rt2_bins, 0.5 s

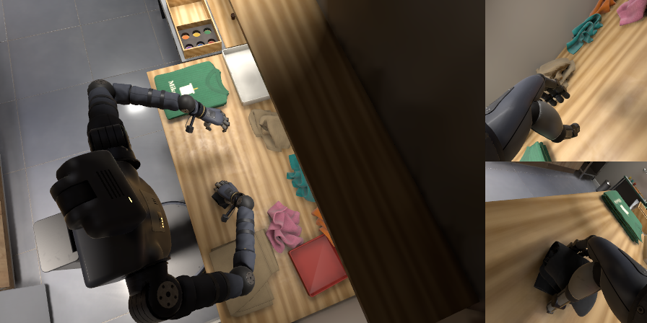R 372 56 775, 0 2 -100, -38 93 2, 96, tips 15 -12 123, 21 106 124, 4 106 125, -13 107 122, -28 105 102. L 442 339 924, 8 -4 -100, -90 42 -9, 50, tips 15 -14 124, 21 -79 125, 4 -79 125, -13 -79 122, -28 -81 110. Base. Camera 258 -191 2136, 18 27 -95, 92 -38 7

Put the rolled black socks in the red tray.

0 128 128 127 128 128 128 24 128 138 130 128 120 130 128 125 128 128 121 128 128 123 131 128 128 128 128 128 128 122 128 128 128 128 128 128 128 128 128 128 128 128 128 128 128 128 128 128
